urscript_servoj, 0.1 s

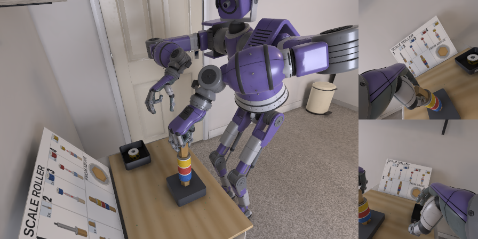R joints 110 25 -90 121 -142 80 -67, 483 73 236, 14 40 -90, 99 -11 11, 58, tips 15 10 124, 24 83 125, 6 83 125, -10 40 66. L joints -29 113 45 118 63 -54 66, 506 291 212, -1 0 -100, -100 -9 1, 12, tips 16 -28 124, 15 -66 125, 7 -45 63, -10 -42 57. Torso joints 449. Base. Camera 712 745 607, -35 -78 -51, -90 44 -7
servoj([1.9178, 0.4358, -1.5633, 2.1149, -2.4744, 1.3990, -1.1629]) # right
rq_move(101) # right
set_thumb([0.015, 0.010, 0.124]) # right
set_index([0.024, 0.083, 0.125]) # right
set_middle([0.006, 0.083, 0.125]) # right
set_ring([-0.010, 0.040, 0.066]) # right
servoj([-0.5096, 1.9736, 0.7804, 2.0640, 1.0958, -0.9480, 1.1440]) # left
rq_move(223) # left
set_thumb([0.016, -0.028, 0.124]) # left
set_index([0.015, -0.066, 0.125]) # left
set_middle([0.007, -0.045, 0.063]) # left
set_ring([-0.010, -0.042, 0.057]) # left
set_torso([0.449])
set_base([0.000, 0.000, 0.0000])

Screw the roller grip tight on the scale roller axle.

rq_move(100) # right
set_thumb([0.015, 0.009, 0.124]) # right
set_middle([0.006, 0.084, 0.125]) # right
servoj([-0.4790, 1.9139, 0.7437, 1.9759, 1.3722, -0.7356, 0.5447]) # left
rq_move(255) # left
set_thumb([0.016, -0.044, 0.120]) # left
set_index([0.017, -0.051, 0.121]) # left
set_ring([-0.011, -0.043, 0.056]) # left
set_base([0.000, 0.000, -0.0003])
